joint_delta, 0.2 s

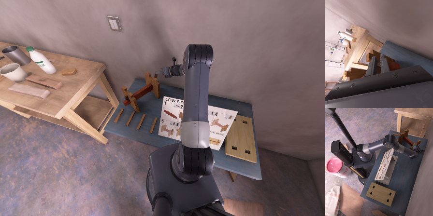R joints 17 62 68 84 53 -85, 722 -14 208, 62 64 -45, 40 -75 -52, 12. Torso joints 573. Base. Camera 10 135 806, 53 -14 -83, -25 -97 0

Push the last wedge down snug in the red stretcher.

R488493530521478461499 B500500500
